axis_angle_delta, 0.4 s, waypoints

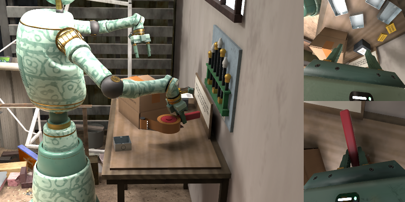R 514 -449 921, 39 4 -92, 9 -100 -1, 22. L 547 147 1081, 5 -40 -92, 99 11 0, 70. Base. Camera -274 -1901 1693, 37 85 -38, 92 -39 2

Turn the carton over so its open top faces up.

right position: 0.0 -0.1 -1.9; rotation: -0.39 0.92 -0.04 0.5; gripper: 0.0
left position: 0.0 0.0 0.0
base: 0.0 0.0 0.0
